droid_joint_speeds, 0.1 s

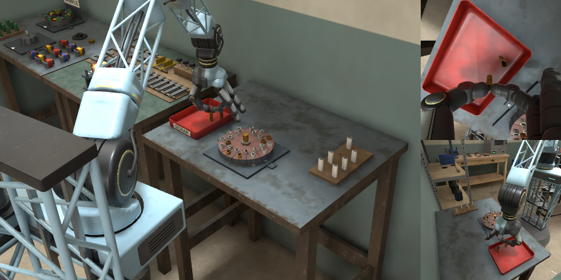R joints -21 55 -2 80 2 46 88, 802 270 881, -1 0 -100, 35 -94 0, 3, tips 0 -16 159, 30 103 174, 0 10 162, -30 97 176. Torso joints 560. Camera -485 -715 1814, 66 52 -54, 58 -81 -7

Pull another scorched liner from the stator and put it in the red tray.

[-0.01, 0.05, 0.00, -0.01, 0.00, -0.05, 0.00, 1.00, 0.000, 0.000, 0.000, 0.000, 0.000, 0.000, 0.000, 0.000, 0.000, 0.000, 0.000, 0.000, 0.000]
